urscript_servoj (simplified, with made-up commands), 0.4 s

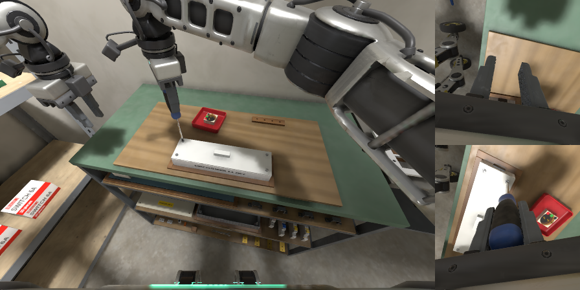R joints 96 -12 -82 56 -89 99 132, 459 114 204, 0 0 -100, 90 44 0, 29. L joints 113 63 -112 98 -80 87 112, 444 335 170, 0 0 -100, 98 -20 0, 32. Torso joints 461. Base. Head 0 50. Camera 116 0 449, 64 0 -77, 0 -100 0
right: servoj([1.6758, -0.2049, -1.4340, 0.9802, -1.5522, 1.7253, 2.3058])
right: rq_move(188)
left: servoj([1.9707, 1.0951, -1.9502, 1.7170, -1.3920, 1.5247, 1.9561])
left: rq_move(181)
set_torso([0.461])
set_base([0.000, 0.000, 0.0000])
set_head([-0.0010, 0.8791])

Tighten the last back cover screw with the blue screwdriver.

right: servoj([1.6845, -0.2061, -1.4299, 0.9771, -1.5464, 1.7323, 2.3285])
right: rq_move(255)
left: servoj([1.9717, 1.0956, -1.9500, 1.7181, -1.3919, 1.5253, 1.9567])
set_base([0.000, 0.000, 0.0003])
set_head([-0.0005, 0.8776])
